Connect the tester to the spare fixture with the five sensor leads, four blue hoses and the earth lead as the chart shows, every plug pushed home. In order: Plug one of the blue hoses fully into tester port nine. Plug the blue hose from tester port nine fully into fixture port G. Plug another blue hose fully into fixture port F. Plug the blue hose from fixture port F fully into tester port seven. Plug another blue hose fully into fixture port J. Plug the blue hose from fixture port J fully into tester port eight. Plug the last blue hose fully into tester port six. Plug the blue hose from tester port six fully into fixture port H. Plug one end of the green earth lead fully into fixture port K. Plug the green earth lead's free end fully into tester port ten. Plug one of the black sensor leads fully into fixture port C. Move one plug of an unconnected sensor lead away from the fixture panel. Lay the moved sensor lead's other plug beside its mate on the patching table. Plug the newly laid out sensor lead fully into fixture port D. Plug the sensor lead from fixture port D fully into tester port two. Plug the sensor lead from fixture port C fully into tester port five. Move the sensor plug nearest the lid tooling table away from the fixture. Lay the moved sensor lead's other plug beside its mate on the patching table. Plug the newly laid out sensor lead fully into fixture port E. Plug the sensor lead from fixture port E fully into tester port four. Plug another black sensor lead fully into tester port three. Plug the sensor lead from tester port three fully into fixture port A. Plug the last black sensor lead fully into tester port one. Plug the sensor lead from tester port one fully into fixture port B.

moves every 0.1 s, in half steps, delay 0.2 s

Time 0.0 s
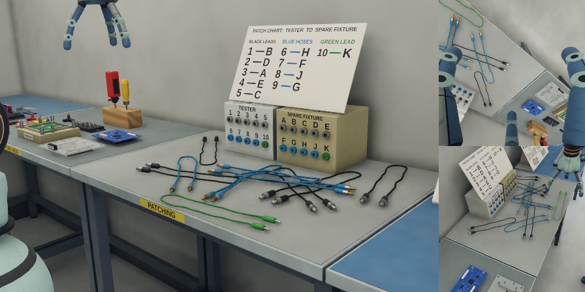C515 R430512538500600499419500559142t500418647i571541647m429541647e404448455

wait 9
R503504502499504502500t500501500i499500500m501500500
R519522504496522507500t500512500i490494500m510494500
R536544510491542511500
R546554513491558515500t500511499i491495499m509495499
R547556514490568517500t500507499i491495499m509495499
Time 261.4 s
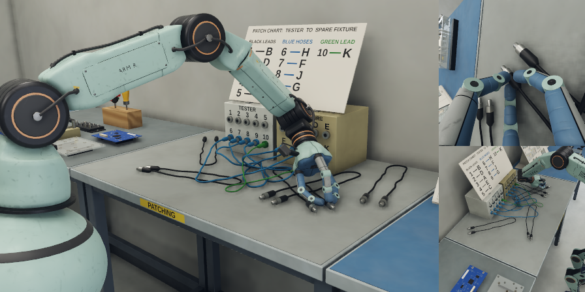C515 R556602497516561423487579560009t500489647i512504645m487504645e487510509

R498448506t500497499
R499464504t500495498
Rt500495498
hold
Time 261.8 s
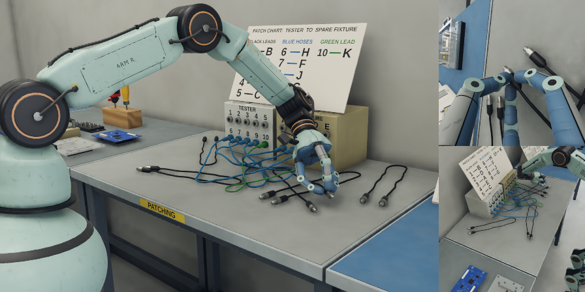C515 R556594497517561423487579560009t500489647i512505645m488505645e485504509

Rt500501501
R499496502500498500500t500503501
R498472506504494501500
R494448510507486505500
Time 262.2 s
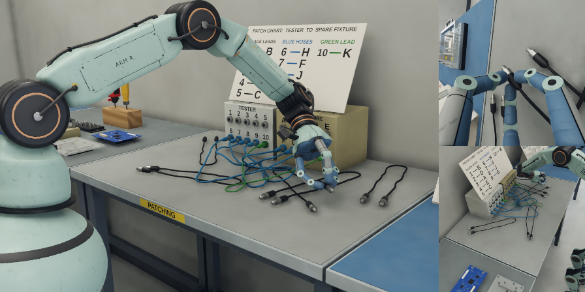C515 R556592497516561423487579560012t500485645i512505645m487505645e485504508

R485444518511472511500
R476452527516458515500
R474464533518452515500
R474470533518450515500
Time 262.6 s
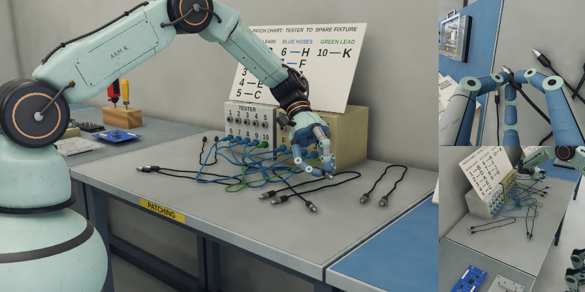C515 R555584500523566428476575561010t500488646i512505645m487505645e480492507

R478474530516452513500
R478476530517450511500
R478480530515450510500
R480482529514450508500
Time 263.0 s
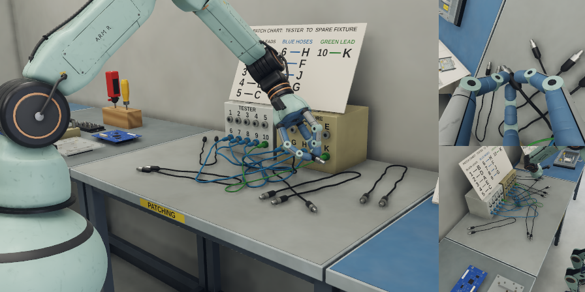C515 R550577507538577449446563556010t500488646i512505645m487505645e468475501

R481484531516448504500
R481484531516448502500
R483486532514448501500
R485488533513448499500
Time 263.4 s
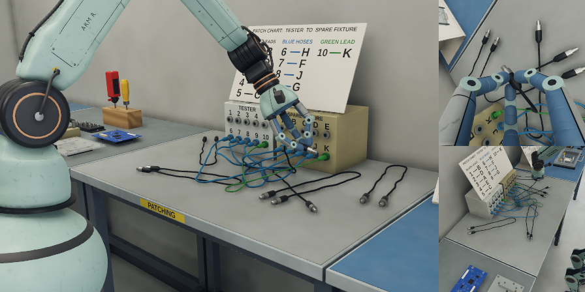C515 R545573515549584475425555536010t500488646i512505645m487504645e459464494

R486492535515448495500
R485494537514448492500
R487498540513450490500
R488500541513450488500
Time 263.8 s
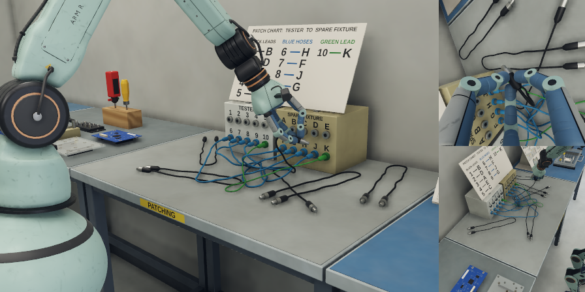C515 R542571524554584505416553510010t500488646i512505645m487504645e453458489

R489504545514448486500
R492504548514450482500
R497508552514452480500
R504514555515454478500
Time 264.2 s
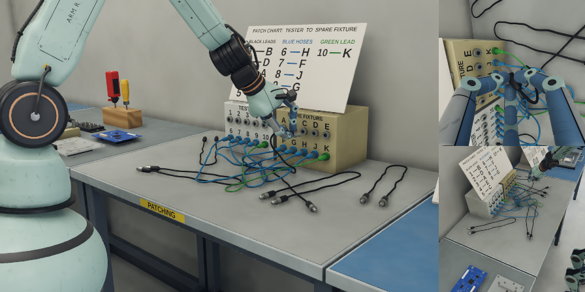C515 R539570534554577534423561483010t500488646i512505645m487505645e453457486

R518522559514462480500
R529528557514470482500
R530528544508482490500
R527524530503494497500
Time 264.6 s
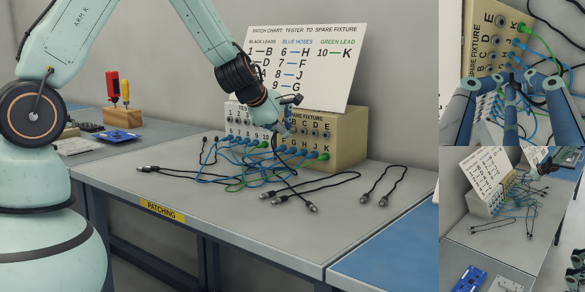C515 R540572547549564558442574467010t500488646i512505645m487505645e460463489

R517514517
hold
hold
hold
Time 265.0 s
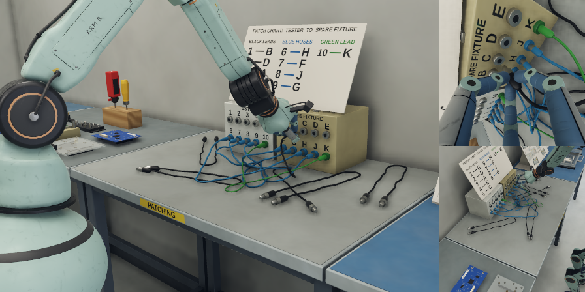C515 R545577554547560565448578465010t500488646i512505645m487505645e468470492

R509498505503502497500
R516496508504504495500
R512498509
R503502508
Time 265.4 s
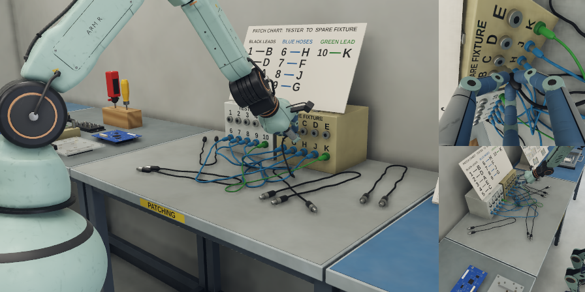C515 R546577555548559565448579467010t500488646i512505645m487505645e468470492

R502504507
R502504507
R502502505
R503500503
